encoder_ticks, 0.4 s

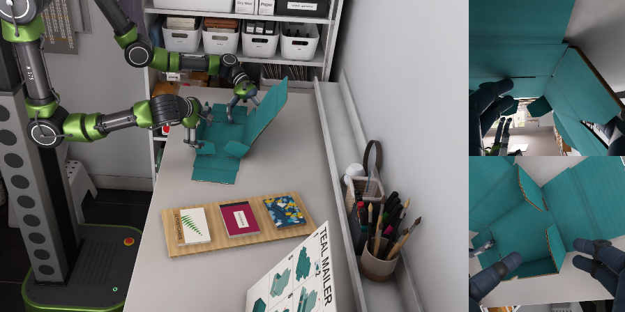R joints 0 -6 116 56 -70 112, 513 -87 99, 34 33 -88, -36 -82 -44, 60, tips 0 -39 137, 12 38 138, -12 38 139. L joints 12 20 64 69 -57 157, 645 138 31, 2 -82 -57, 99 -5 12, 82, tips 0 50 146, 12 -49 146, -12 -49 146. Torso joints 747. Base. Camera 609 -1318 923, 0 81 -59, 100 3 5
2045,1974,3364,2683,1248,3323,60,0,-39,137,12,38,138,-12,38,139,2184,2275,2773,2835,1396,3831,82,0,50,146,12,-49,146,-12,-49,146,747,0,0,2048

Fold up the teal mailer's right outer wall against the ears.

2142,1998,3326,2594,1244,3367,59,0,-38,137,12,38,138,-12,38,139,2182,2269,2763,2852,1410,3799,85,0,51,146,12,-54,148,-12,-49,146,746,0,0,2048
